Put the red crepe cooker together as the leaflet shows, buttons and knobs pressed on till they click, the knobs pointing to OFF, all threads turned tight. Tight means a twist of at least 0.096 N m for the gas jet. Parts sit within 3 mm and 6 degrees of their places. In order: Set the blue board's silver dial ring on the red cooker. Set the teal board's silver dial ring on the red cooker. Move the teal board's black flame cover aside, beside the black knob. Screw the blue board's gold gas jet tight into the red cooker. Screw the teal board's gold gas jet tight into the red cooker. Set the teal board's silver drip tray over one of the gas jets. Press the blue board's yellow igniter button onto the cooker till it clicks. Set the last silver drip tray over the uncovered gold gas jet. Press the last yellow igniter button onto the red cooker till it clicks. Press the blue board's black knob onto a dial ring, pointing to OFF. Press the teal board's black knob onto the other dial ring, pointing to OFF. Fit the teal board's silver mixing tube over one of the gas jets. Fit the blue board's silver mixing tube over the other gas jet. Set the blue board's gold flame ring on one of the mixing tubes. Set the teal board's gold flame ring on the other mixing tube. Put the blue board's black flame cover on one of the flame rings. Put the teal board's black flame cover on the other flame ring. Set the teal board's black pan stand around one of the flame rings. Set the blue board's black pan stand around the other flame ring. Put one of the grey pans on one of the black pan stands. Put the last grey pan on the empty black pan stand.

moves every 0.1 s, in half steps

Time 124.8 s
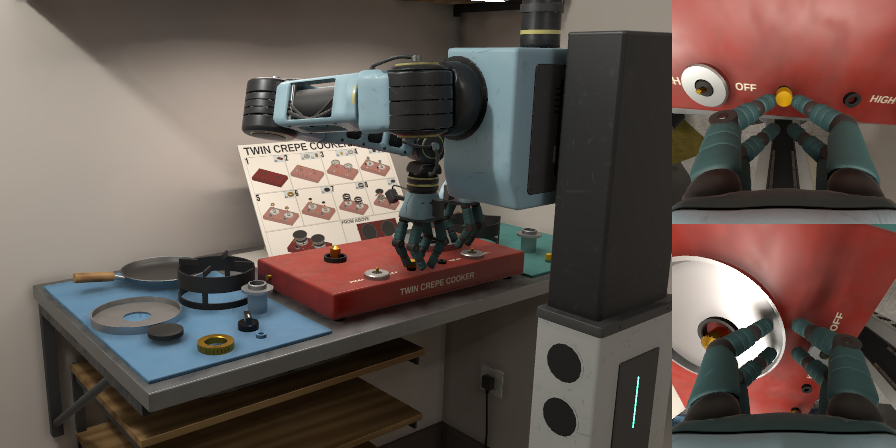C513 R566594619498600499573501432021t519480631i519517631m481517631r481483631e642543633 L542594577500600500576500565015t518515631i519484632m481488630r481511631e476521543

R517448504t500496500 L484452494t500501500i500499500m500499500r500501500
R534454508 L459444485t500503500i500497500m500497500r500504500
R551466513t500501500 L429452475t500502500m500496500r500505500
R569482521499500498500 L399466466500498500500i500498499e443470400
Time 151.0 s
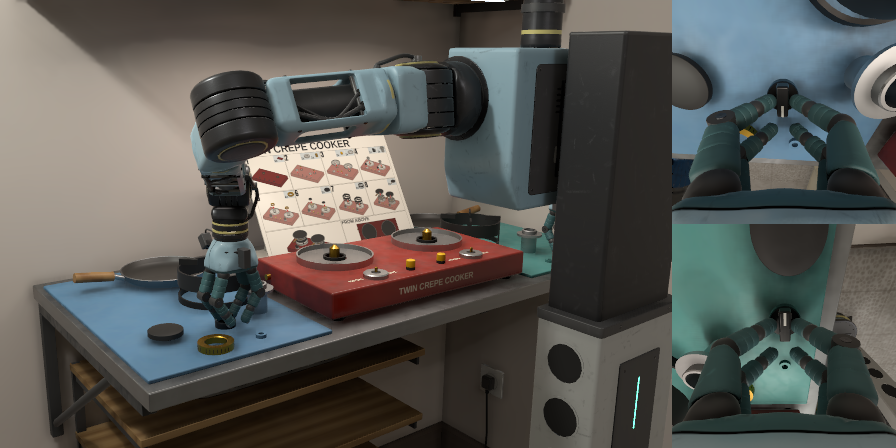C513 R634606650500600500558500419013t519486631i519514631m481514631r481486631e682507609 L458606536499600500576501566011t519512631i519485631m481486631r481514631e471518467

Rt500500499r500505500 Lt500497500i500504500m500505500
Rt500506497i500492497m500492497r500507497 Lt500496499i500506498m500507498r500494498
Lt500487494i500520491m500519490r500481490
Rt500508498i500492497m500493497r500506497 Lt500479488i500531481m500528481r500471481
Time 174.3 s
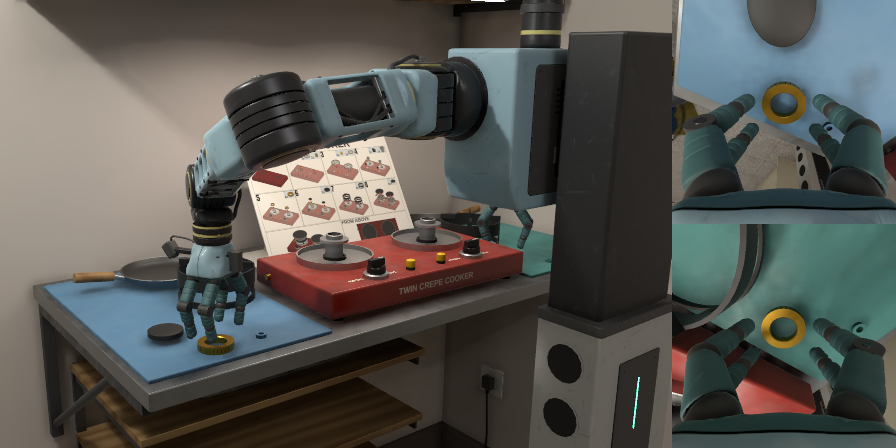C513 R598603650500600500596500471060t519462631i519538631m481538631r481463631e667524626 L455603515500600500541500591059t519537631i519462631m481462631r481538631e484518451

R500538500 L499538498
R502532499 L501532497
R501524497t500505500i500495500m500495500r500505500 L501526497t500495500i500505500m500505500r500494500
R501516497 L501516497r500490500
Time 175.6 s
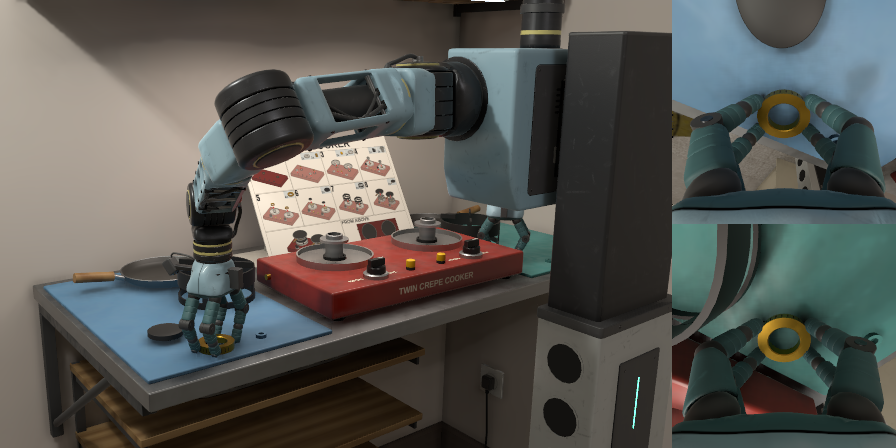C513 R598609650500600500596500471041t519472631i519529631m481529631r481471631e666527627 L455609515500600500540500591041t519528630i519471630m481471631r481528631e482517453

R501492497i500486497 L500488500
R501480497i500487497r500515496 L501464502
R499462498m500486497 L503434518t499492498
R494442496 L511408541
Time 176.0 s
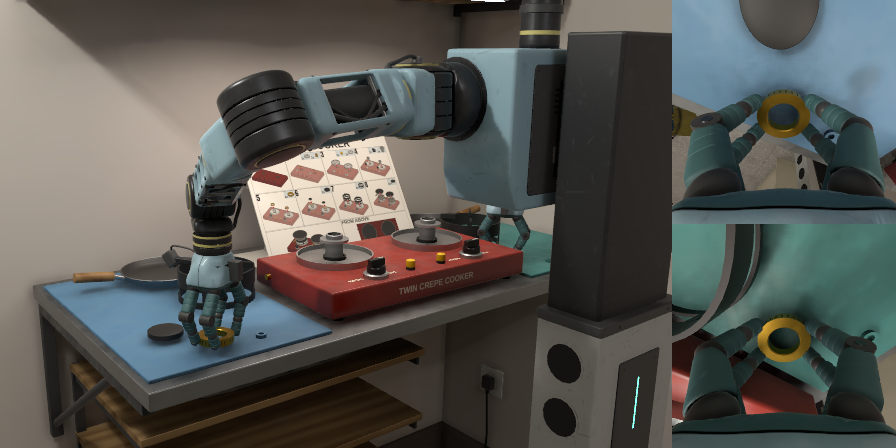C513 R598607650500600500596500471041t519472630i519529631m481529631r481471631e666526626 L455605516500600500540500591041t519528631i519471630m481470631r481528631e483517452

R486428493 L521400567
R476418490 L533406590
R464418487 L546420606
R452420483 L556434615
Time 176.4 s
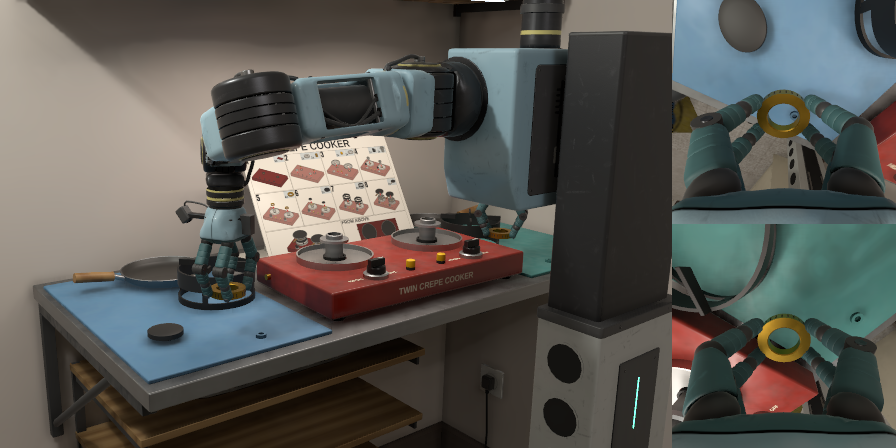C513 R595594649500600500596500471041t519472630i519529631m481529631r481471631e667523627 L459589529500600500540500592041t519528630i519471630m481470631r481528631e478517457

R441430477 L564446618
R433438474 L569456619500500500500e436486611
R425446470 L573464619
R421452470 L575468618
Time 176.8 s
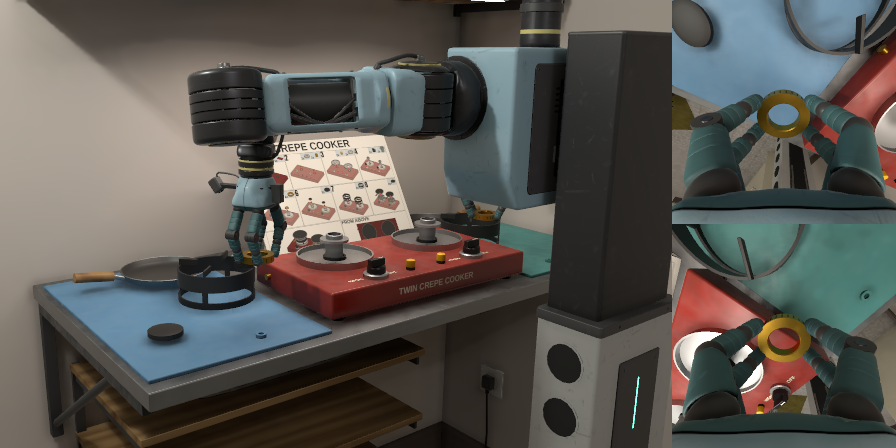C513 R584584645500600500596500471041t519472630i519529631m481529631r481471631e660525631 L469581549500600499540501591041t519528630i519471630m481470631r481528631e467515474

R418460469 L578472619
R415464468e418516536 L580474619e471472644
R415470466 L581478618e486470649
R413474467 L581480618e499474648
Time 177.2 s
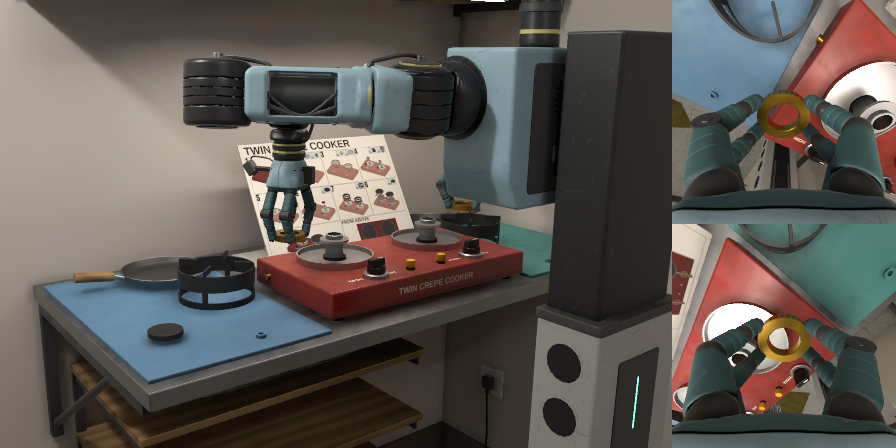C513 R570578640501600500596499471041t519472630i519529631m481529631r481471631e647529637 L482577569500600499540501591041t519528630i519471630m481470631r481528631e462511497

R415478466 L581482618e510484645
R420482468 L582486615e524486642
R429492471 L578494604
R445502477 L566504587
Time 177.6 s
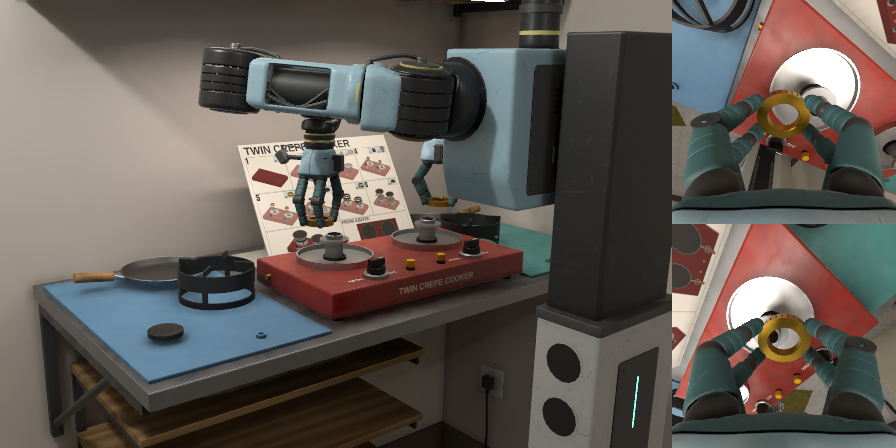C513 R557575635501600500596499471041t519472630i519529631m481529631r481471631e632531640 L495575589500600498540502591041t519528630i519471630m481470631r481528631e464509520

R463506483 L548506563
R480504489 L527506534
L512502512
hold
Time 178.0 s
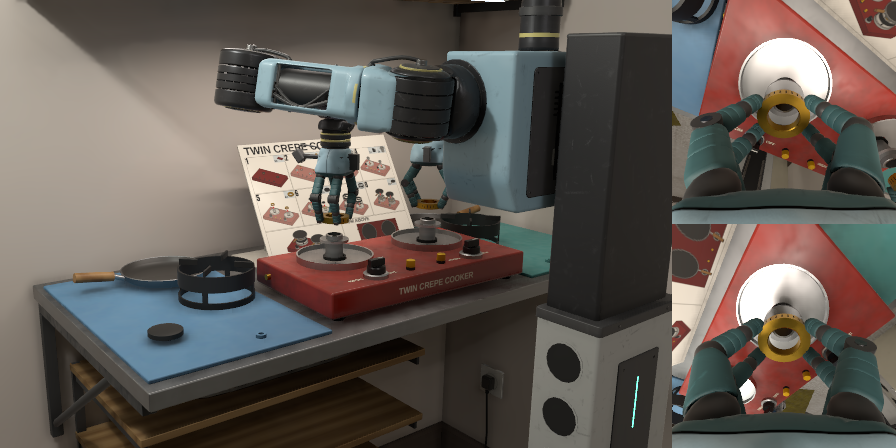C513 R552576633500600500596500471041t519472630i519529631m481529631r481471631e627532640 L501576597500600499540501591041t519528630i519471630m481470631r481528631e467509529

hold
hold
hold
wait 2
R499514498 L499514498
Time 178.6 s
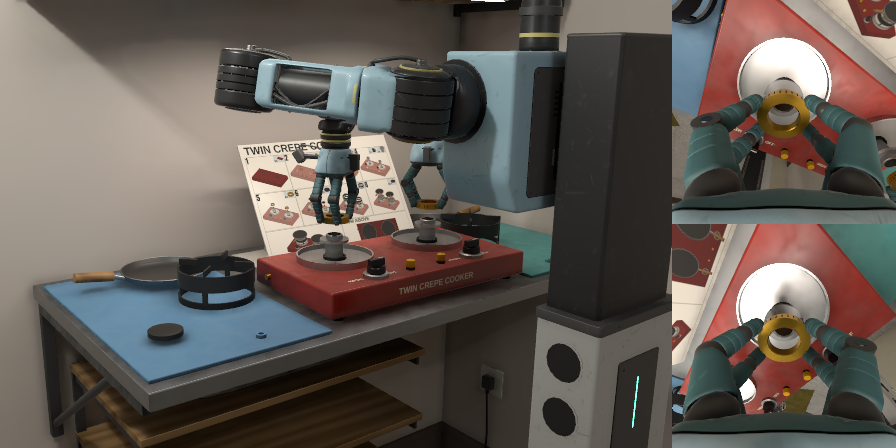C513 R552576633500600500596500471041t519472630i519529631m481529631r481471631e627532640 L501576597500600500540501591041t519528630i519471630m481470631r481528631e467509529

R499528498 L497528499
R499540498 L497540499
R499540498 L499540498502500499500
R501534497 L500534496
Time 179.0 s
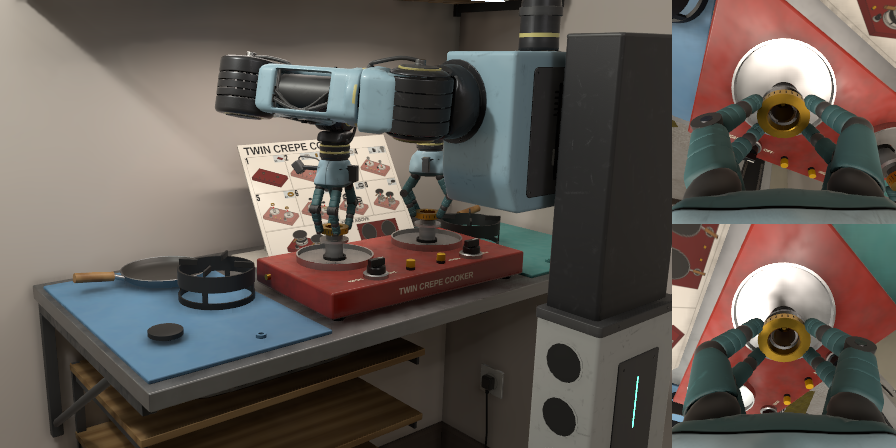C513 R552582634500600500596500471041t519472630i519529631m481529631r481471631e628534640 L501583597500600499540500592041t519528630i519471630m481470631r481528631e468512530

R500526496t499505499i501490498m501490498r501511498 L500526496t500494499i500511498m500512498r500488498
Rt500502499i500497499m500496499r500504499 Lt500498499i500504499m500504499r500496499
Rt500499500i500501500m500501500r500499500 Lt500501500i500499500m500499500r500501500
Rt500497500i500503500m500503500r500497500 Lt500503500i500497500m500497500r500503500
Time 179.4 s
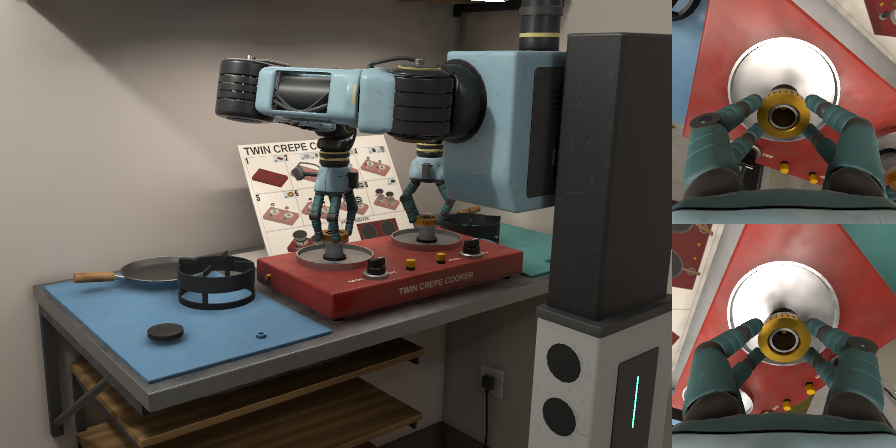C513 R552585633500600500596500471044t519471630i519530631m481531631r481470631e628535639 L501585597500600500540500592044t519529630i519470630m481469631r481530631e467513530

Rt500495500i500505500m500505500r500495500 Lt500505500i500495500m500495500r500505500
Rt500493500i500507500m500507500r500493500 Lt500507500i500493500m500493500r500507500
Ri500505500m500505500r500495500 Li500495500m500495500
Lm500498500
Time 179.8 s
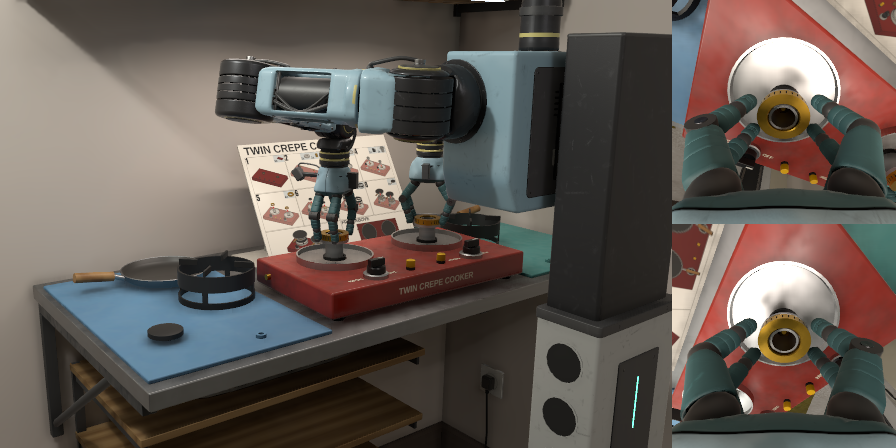C513 R552585633500600500596500471056t519464630i519536631m481537631r481464631e628535639 L501585597500600500540500592056t519536630i519464630m481463631r481536631e467513530

Rm500501500r500499500 Lr500501500
hold
R501494497t499498500i500502500m500501500r500498500 L499496498
R504476498 L498476494
R513454501r500499500 L494456490t500501500i500498500m500499500r500502500
R538444508500498500500m500501500 L478446472
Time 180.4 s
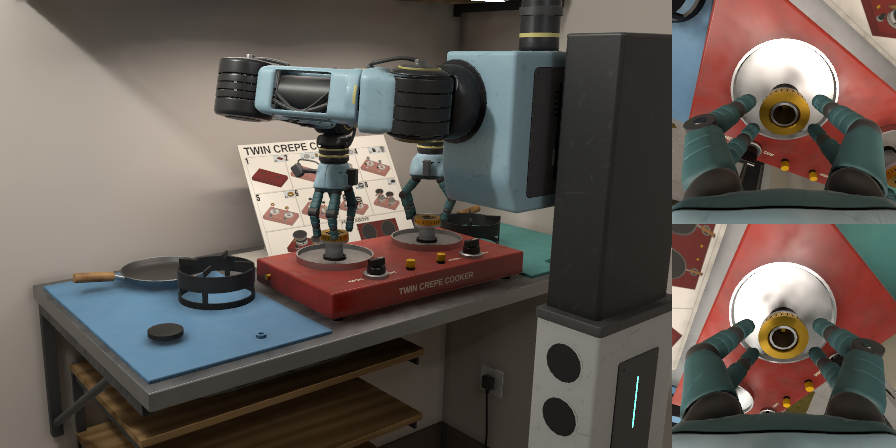C513 R552582634500600500596500471060t518462630i519538631m481537631r481462631e628534640 L500582597500600500540500592057t519537630i519463630m481463631r481537631e467512529

R567448515500496500500 L459448454
R599464524500494500500 L436462429
R621478530500490500500 L420476412
R636490535499488498500 L409490401
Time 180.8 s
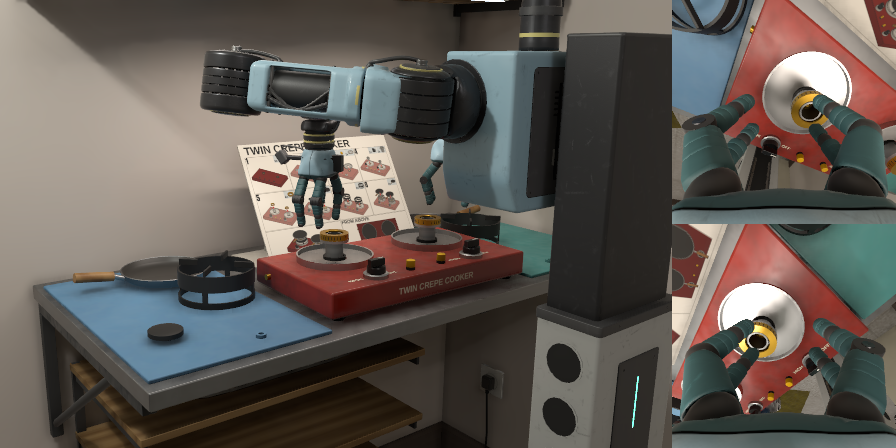C513 R566575637499600500597501474060t518462630i519538631m481538631r481462631e642530638 L492575587500600501540499592059t519537630i519462630m481463631r481538631e463510516

R641498537499488498500 L405498396
R643502536499488498500 L402502395e496508380
R645504537499488498500 L402504394e505510381
R645504537499488498500 L402508394e513508386
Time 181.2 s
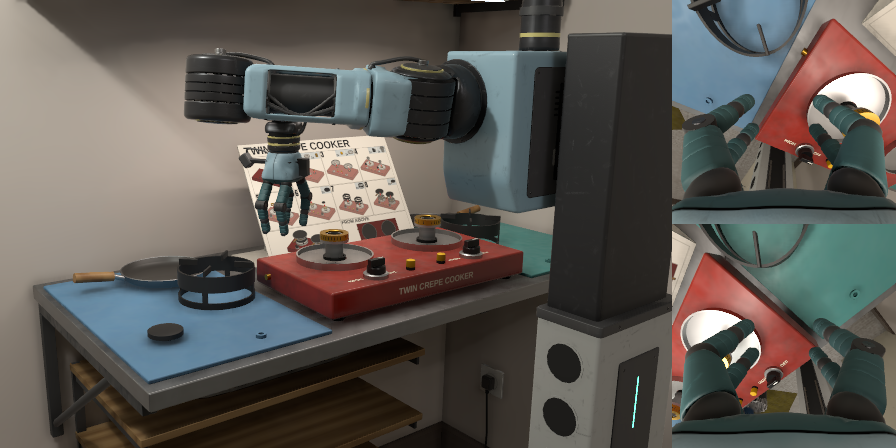C513 R589575644499600500598501481060t518462630i519538631m481538631r481462631e665522629 L476575571501600501540499592059t519537630i519462630m481463631r481538631e462511495

R643506536499488498500 L402510394
R641512537502488499500 L402516394
R641518537502488499500 L402522395
R640526535501488497500 L405530396
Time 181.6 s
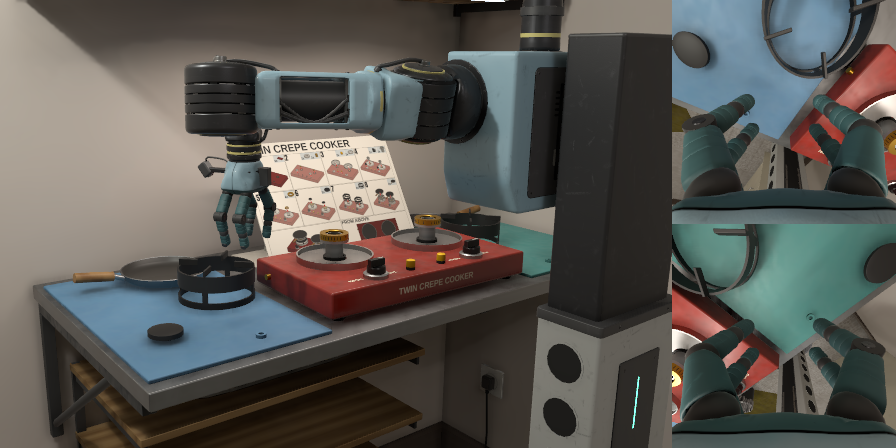C513 R612577651499600500599501488060t518462630i519538631m481538631r481462631e679511614 L460577554501600501540499591059t519537630i519462630m481462631r481538631e466514477

R638534536501488497500 L406540398
R634548535501488497500e526472448 L409550401
R629558533502488499500 L413562404
R623570531502488499500 L418572411
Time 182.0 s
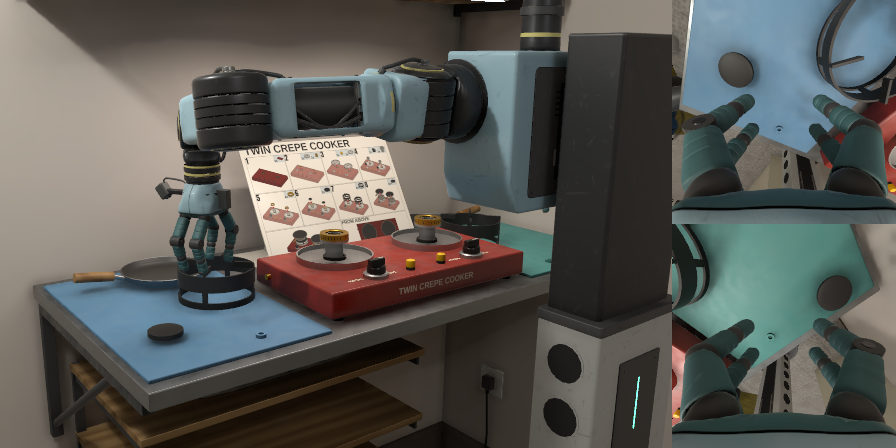C513 R634585657499600500600501495060t518462630i519538631m481538631r481462631e684505604 L445585538501600501540499592059t519537630i519462630m481462631r481538631e471516467

R615576528502490499500 L424578417
R596574523502492499500 L437576431499502503500
R575564519 L449564445
R546542511 L468544465
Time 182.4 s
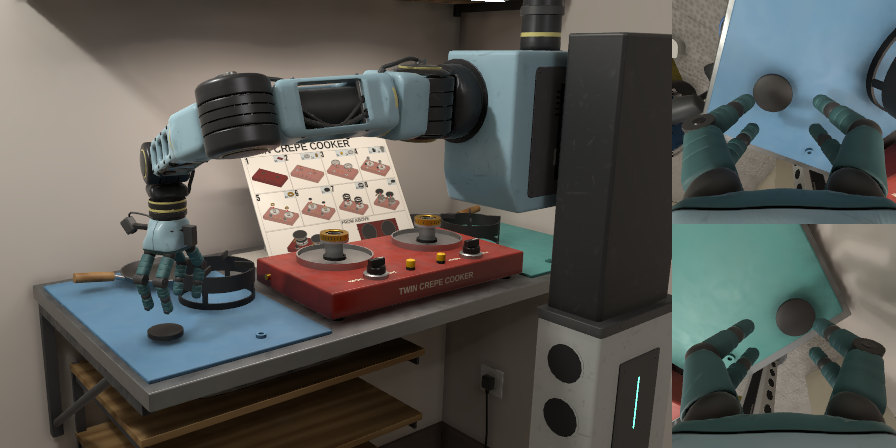C513 R651597662499600500600501500060t518462630i519538631m481538631r481462631e685505603 L435597526501600500541499591059t519537630i519462630m481462631r481538631e473518464

R523522503
hold
hold
hold
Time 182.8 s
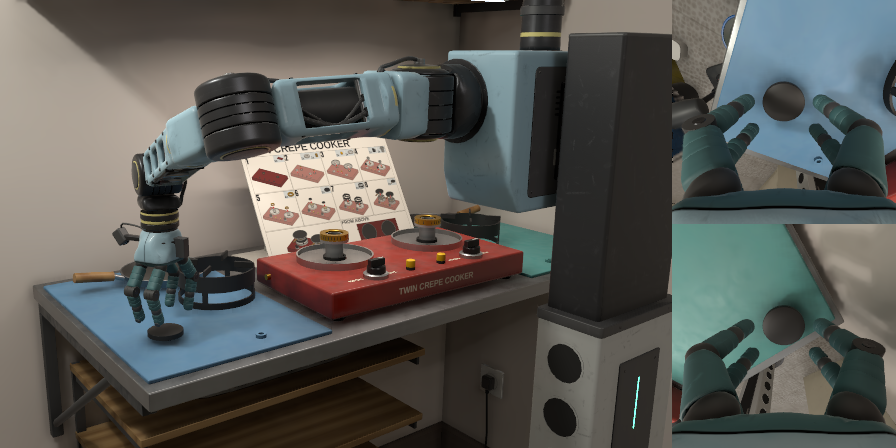C513 R654600662500600500600500500060t518462630i519538631m481538631r481462631e685505604 L432600524500600500541500591059t519537630i519462630m481462631r481538631e473518464

L501500497
hold
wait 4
R500512500499500498500 L500514500
R500526500 L500528500500498500500
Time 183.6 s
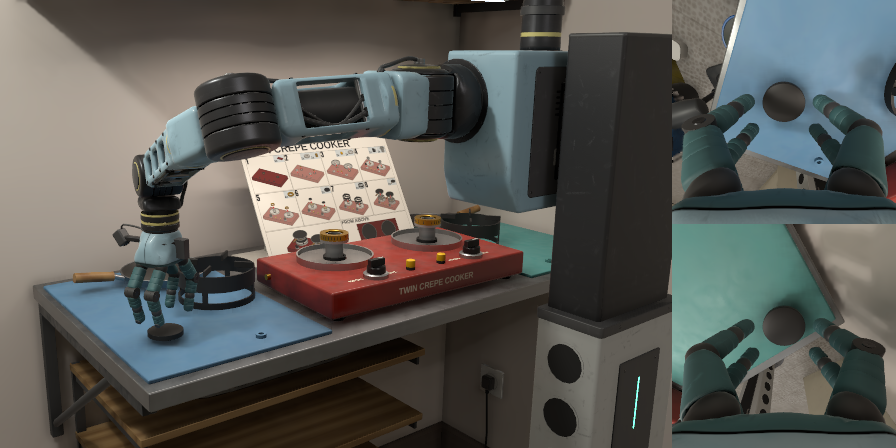C513 R654600663500600500600500500060t518462630i519538631m481538631r481462631e685505604 L433601524500600500541500591059t519537630i519462630m481462631r481538631e472518465

R500538500 L500538500
R502538499 L501538497
R501532497 L501532497
R501524497t500505500i500495500m500495500r500505500 L501526497t500495500i500505500m500505500r500495500
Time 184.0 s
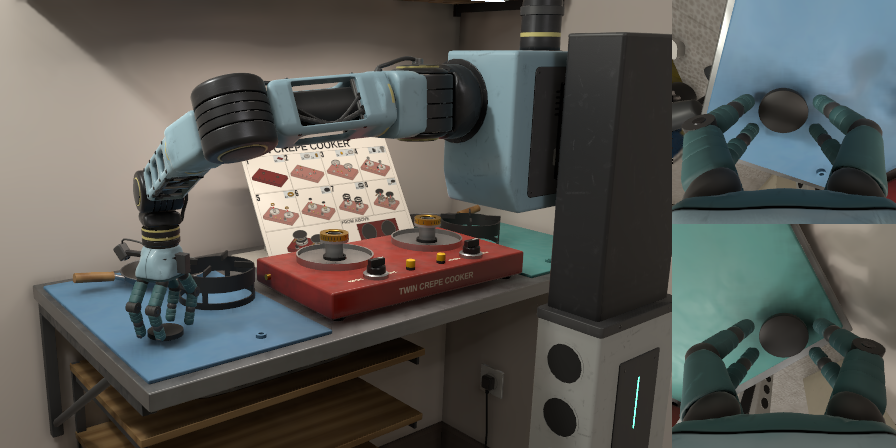C513 R654607663500600499600500500060t518462630i519538631m481538631r481462631e683507607 L433607524500600500540500592059t519537630i519462630m481463631r481538631e471518467

R501516497 L501516497
R499510498t500505500i500495500m500495500r500505500 L499510498t500495500m500505500r500495500
Rt500505500i500495500m500495500r500505500 Lt500495500i500505500m500505500r500495500
Rt500505500i500495500m500495500r500505500 Li500505500m500505500r500495500
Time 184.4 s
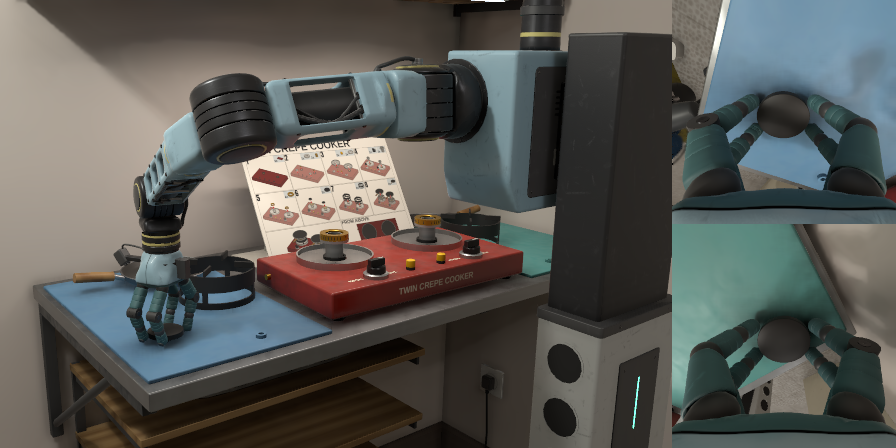C513 R654608663500600500600500500048t518468630i519532631m481532631r481468631e683508608 L432608524500600500540500592047t519531630i519467631m481468631r481532631e471519468

Ri500495500m500495500r500505500 Lt500496500r500495500
L501500497t500500501i500501500m500502500r500498500
Rt500505499i500491498m500490498r500510498 Lt500496500i500507500m500508499r500493499
Rt500509498i500485497m500484496r500516496 Lt500492498i500513497m500514497r500487497
Rt500510498i500485496m500483496r500516496 Lt500490497i500516496m500517496r500484496
Ri500486497 Li500514497
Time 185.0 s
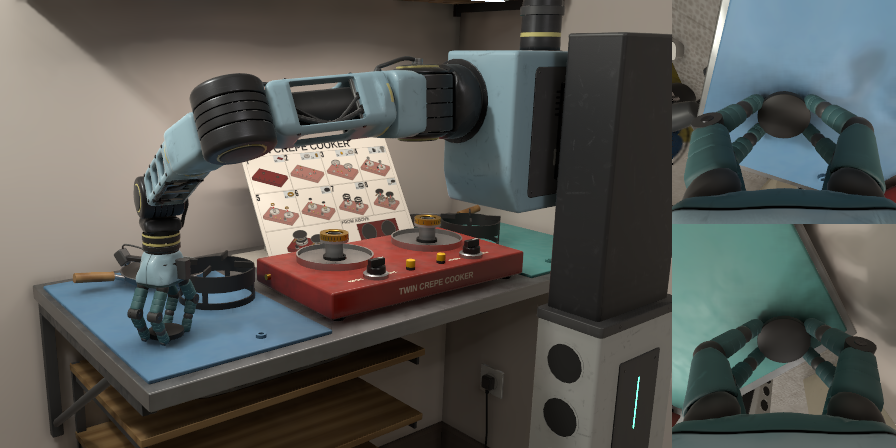C513 R654609663500600500600500500041t518471630i519528630m481529631r481471631e683508608 L433608524500600500540500592040t519528630i519472630m481472631r481529631e471519467

R497486497 L502488499m500515496
R491464495 L506468504
R472438490 L518442516
R445420482e508488482 L536424535
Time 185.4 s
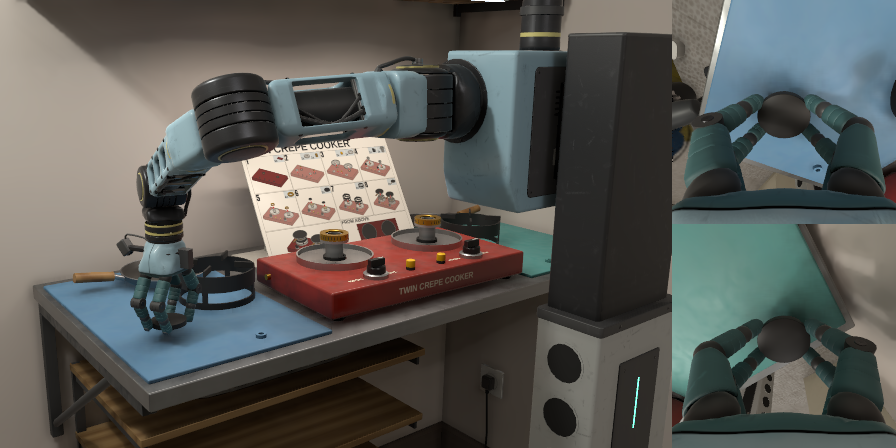C513 R651602662501600500600499500041t518472630i519528630m481529631r481471631e684506607 L434603526500600500540500592040t519528630i519472631m481472631r481529631e471518466

R418414475e505494487 L553416554
R396420469e500504500 L568420569
R385428468 L577428581
R377438464 L584438587
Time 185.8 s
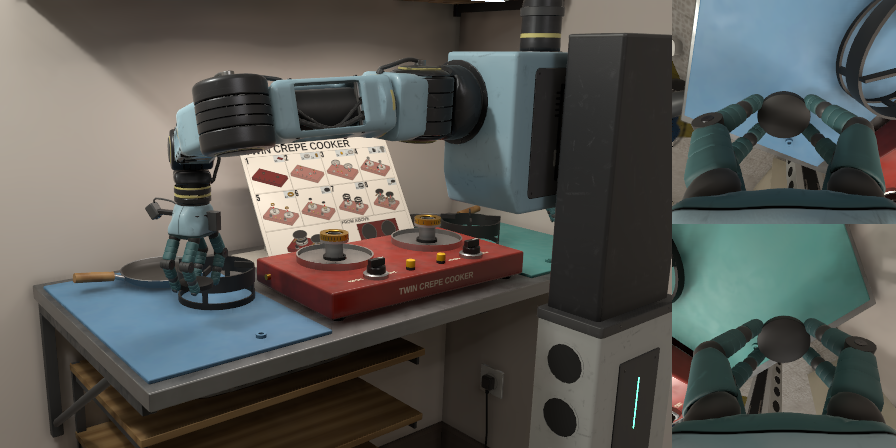C513 R635590657501600500600499500041t518472630i519528630m481529631r481471631e684506605 L445590538499600500540500592040t519528630i519472631m481472631r481529631e471517467

R374446463 L587444590e471486551
R371452460 L590452591
R369456461 L591456590
R369460461 L592462592
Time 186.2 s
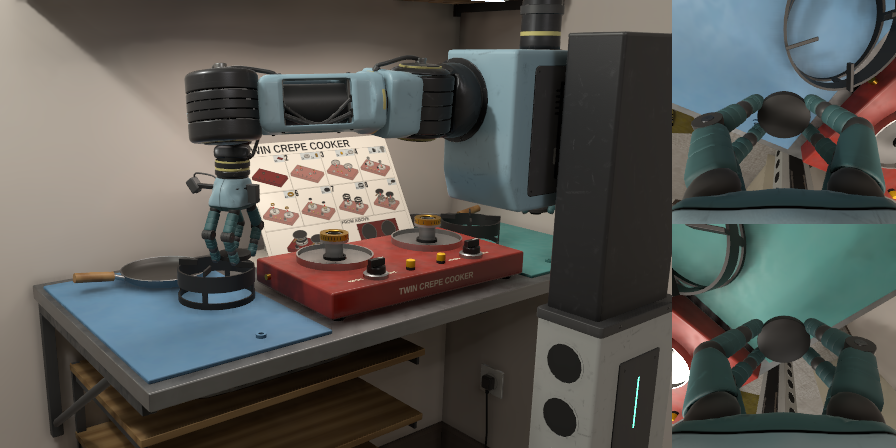C513 R613582651501600500600499500041t518472630i519528631m481529631r481471631e680510613 L459582553499600500540501592040t519528630i519472631m481472631r481529631e467515476

R368464459 L592464592
R367468460 L593466594
R367470460 L593470594
R367472460 L593472594e491468619
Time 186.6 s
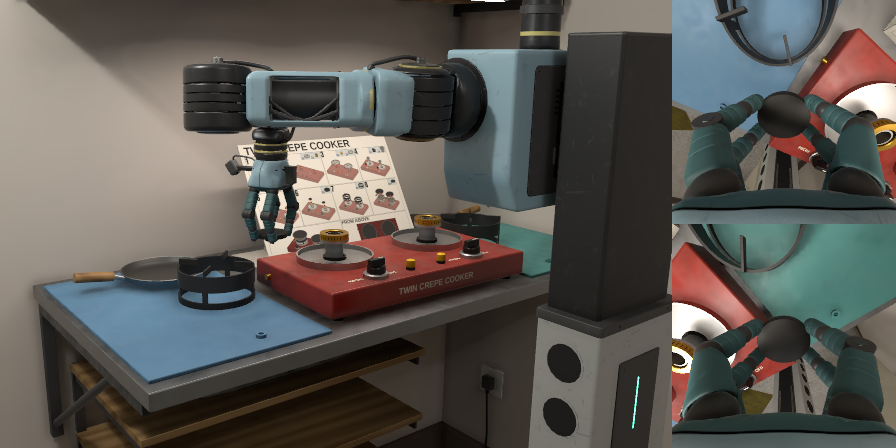C513 R592577645501600500600499500041t518472630i519528631m481529631r481471631e668520626 L474577569499600499540501592040t519528630i519472631m481472631r481529631e462514491

R366476458e382548571 L593476594e499462617
R364478459 L593476594
R366480458 L592480592
R366482458 L592484592
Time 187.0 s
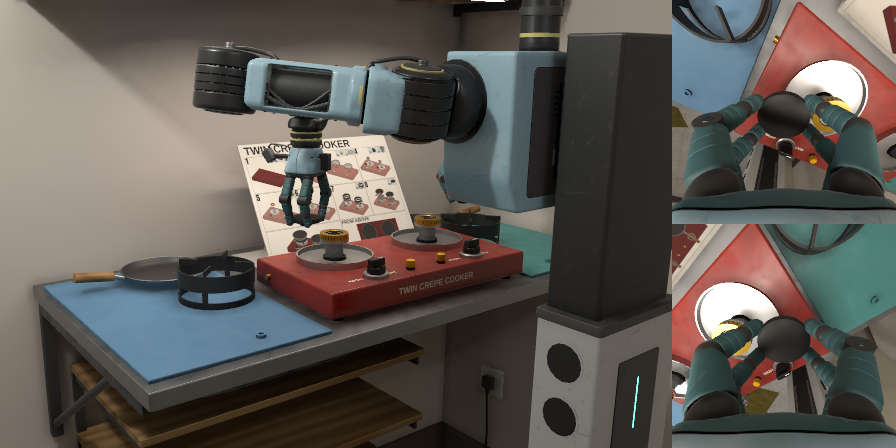C513 R569574639501600500600499500041t518472630i519528631m481529631r481471631e648527637 L489574585499600499540501592040t519528630i519472631m481472631r481529631e462509511

R377490460 L585492584
R396500468 L572502570
R427506474 L550506548
R459506485 L529504527
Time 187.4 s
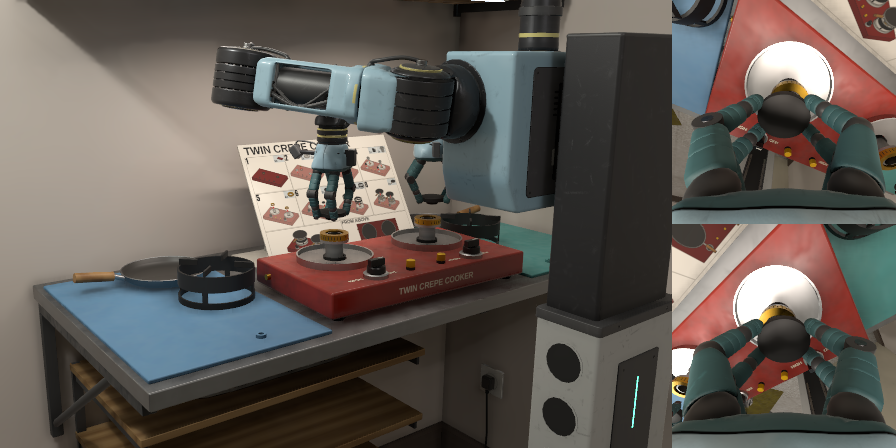C513 R553574634501600500600499500041t518472630i519528631m481529631r481471631e629531640 L500574596500600499540501592040t519528630i519472631m481472631r481529631e467508527

hold
L504500500
hold
hold
hold
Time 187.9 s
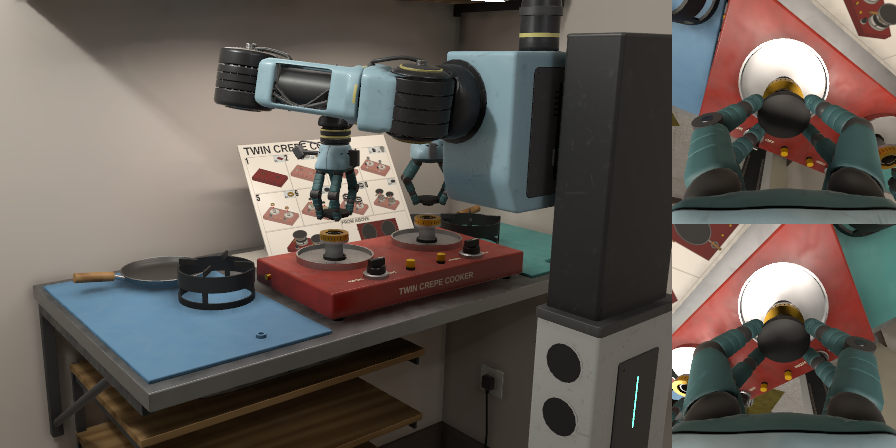C513 R552574633500600500600500500041t518472630i519528631m481529631r481471631e627531640 L501574597500600500540500592040t519528630i519472631m481472631r481529631e467508529

hold
hold
R501512497 L498512496
R501528497 L498528496
R502538499 L498538496499500498500
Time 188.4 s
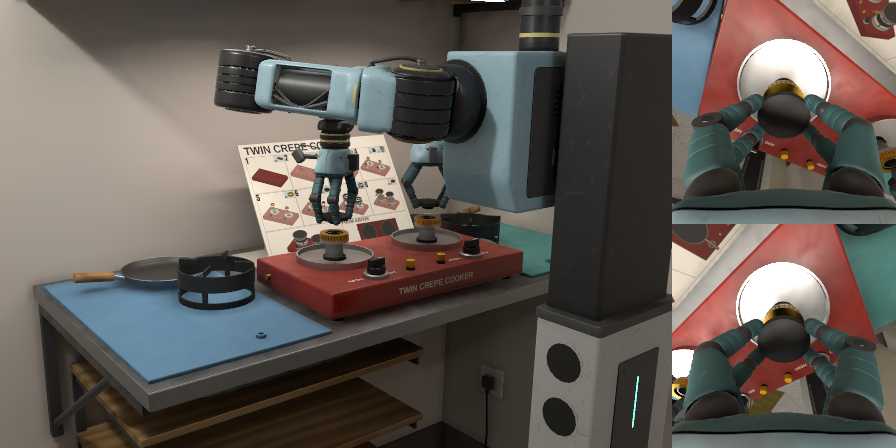C513 R552577633500600500600500500041t518472630i519528631m481529631r481471631e627532640 L501577597500600500540500592040t519528630i519472631m481472631r481529631e467509529

R502540499 L498540496
R501534497 L498532496
R501526497t500506499i500490498m500489498r500512498 L500526496t499494499i500511498m500511498r500489498
Rt500502499i500496499m500496499r500504499 Lt500498499i500504499m500504499r500496499
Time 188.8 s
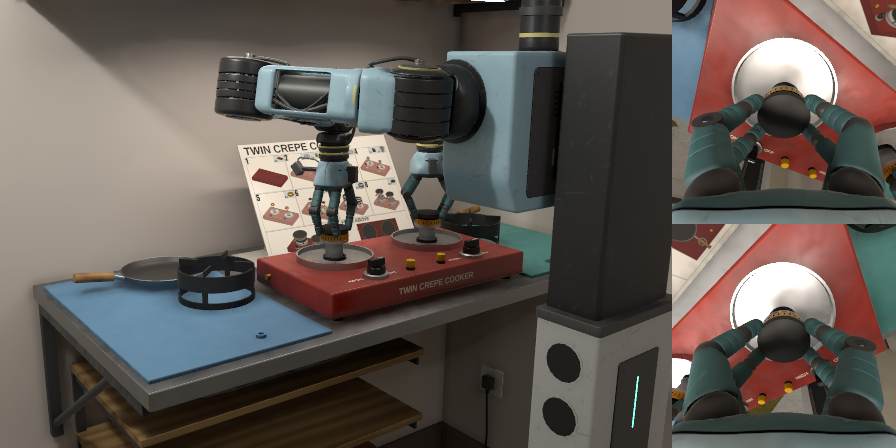C513 R552583634500600500600500500041t518471630i519528631m481529631r481471631e628534640 L501583597501600499540500591040t519528630i519471631m481471631r481529631e467512529

Rt500499500i500501500m500501500r500499500 Lt500501500i500499500m500499500r500501500
Rt500497500i500503500m500503500r500497500 Lt500503500i500497500m500497500r500503500
Rt500495500i500505500m500505500r500495500 Lt500505500i500495500m500495500r500505500
Rt500493500i500507500m500507500r500494500 Lt500507501i500493500m500493500r500507500
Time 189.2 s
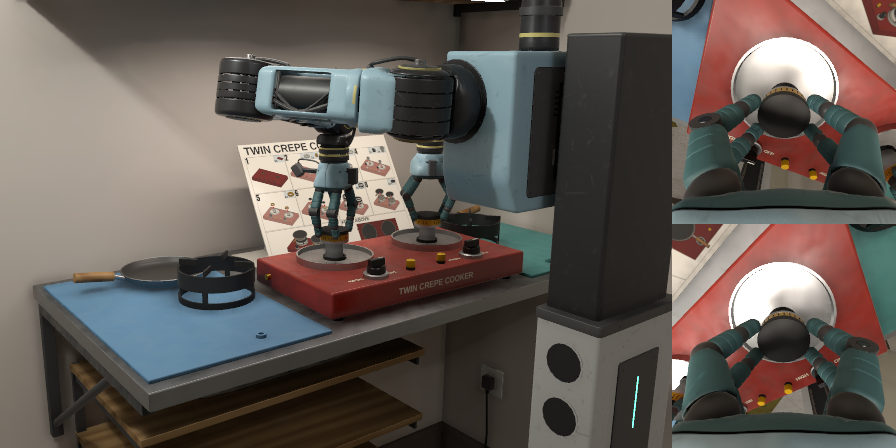C513 R552583634500600500600500500049t518467630i519532631m481532631r481467631e628535640 L501583597501600499540500591048t519532630i519468631m481468631r481532631e467512530

Rt500495501m500505500
Lm500497500r500503500
Li500499500
R499488498t500512500i500488500m500488500r500512500 L498488496t499488500i500512500m500512500r500488500
R502466499498498501500 L498466496e502478499
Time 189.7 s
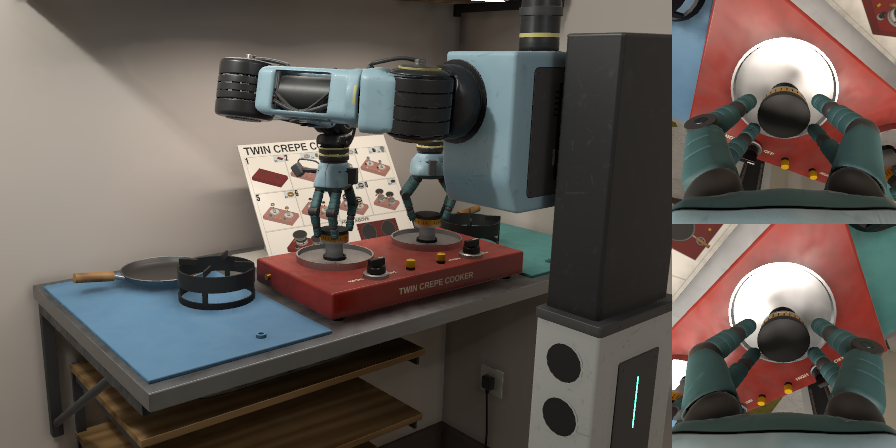C513 R552583634500600500600500500053t518465631i519535631m481535631r481465631e628534640 L501583597501600499540500591053t519534631i519465631m481465631r481535631e467512529

R510450509499496503500t500512500i500488500m500488500r500512500 L485448491502504499500t500488500i500512500m500512500r500488500e496472486
R523444523498490505500t500501500i500499500m500498500r500502500 L466444481503508497500t500499500i500501500m500502500r500499500
R541452546496484506500t500506498i500492498m500491498r500509498 L438452470504514494500t500494498i500509498m500509498r500491498
R561468568495476509500t500508498i500489497m500489497r500511497 L408470456508520492500t500492498i500511497m500511497r500489497
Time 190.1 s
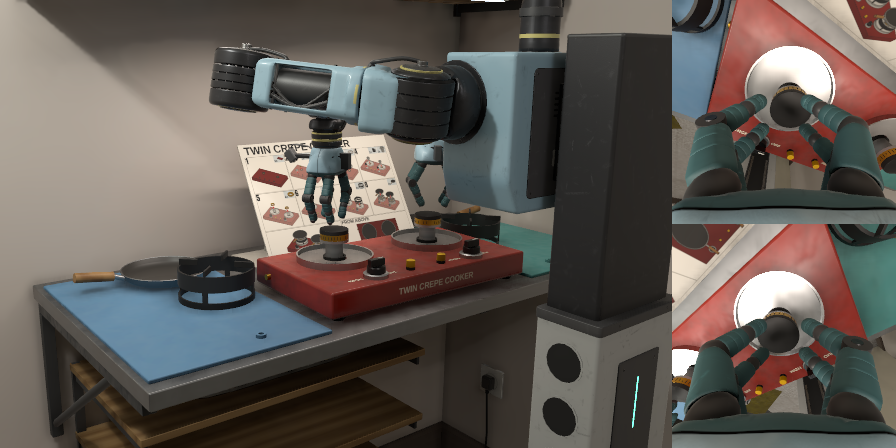C513 R555575637498600498600502504034t518475631i519525631m481525631r481475631e632531640 L496575595502600501544498590033t519525631i519475631m481475631r481525631e466508524

R575484586494472511500t500504500i500496500m500495500r500504500 L387486447509524490500t500495500i500504500m500505500r500496500
R583496596493468514500t500499501i500501501m500501501r500499501 L379496442511526489500t500501501m500500501
R587502600494466516500t500502500i500496500m500496500r500504500 L376502441511526489500t500497500i500505500m500505500r500495500
R588504602495466515500t500499501i500502501m500502501r500498501 L374506442513526490500t500499500i500501500m500502500r500499500
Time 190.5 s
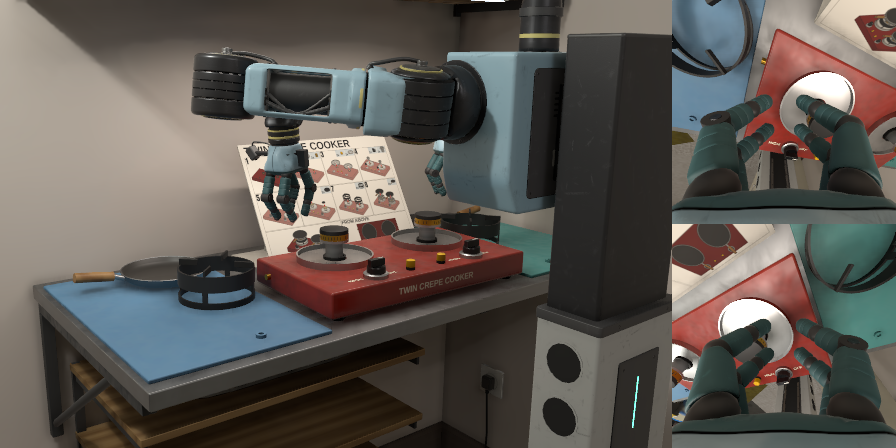C513 R567573652492599493597510521024t518479631i519520630m481519630r481481630e646528638 L477573587509599506556490583023t518520631i519481630m481481630r481519630e462511507

R588506602496466517500t500503499i500495499m500495499r500505499 L373510440513526490500t500494499i500507498m500508498r500492498
R587512600498466516500t500499501i500502501m500503501r500498501 L373512440514528492500t500502501i500497501m500496501r500503501
R586518598498466516500 L376520441514528492500e502512454
R584526597498466516500m500503501 L378528440514528492500e501512467
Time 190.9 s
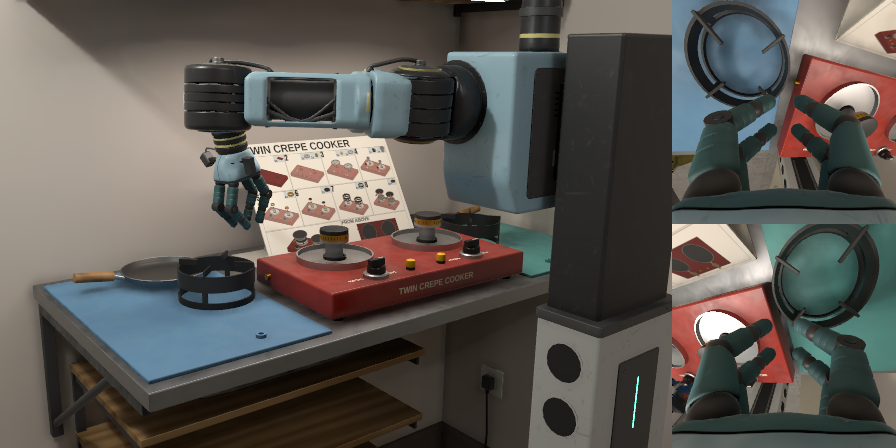C513 R581575669484598488590520539023t518480631i519519630m481519631r481482631e654526634 L457575577516598512567480572019t518518631i519483630m481483630r481517630e462514495

R583536596499468518500 L381538443514526492500e501512482
R579548591501470517500 L386548445515524494500
R570552579501476513500 L398550453511520495500
R557550563501484508500 L419550460508514499500
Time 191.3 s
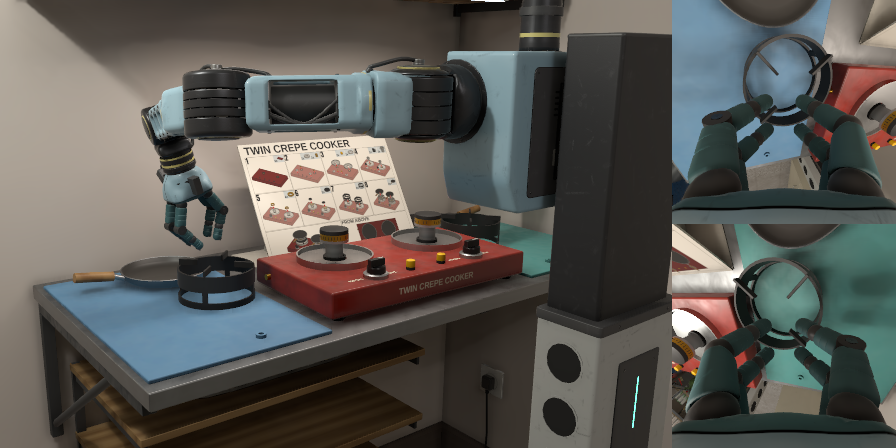C513 R594582685477596483580529553024t518480631i519520631m481520631r481481631e654527634 L438582569523596517574472560023t518520631i519481631m481480631r481520631e462516493

R538538540 L445540471
R520524522 L469524483
R508510508502498499500
R502502499
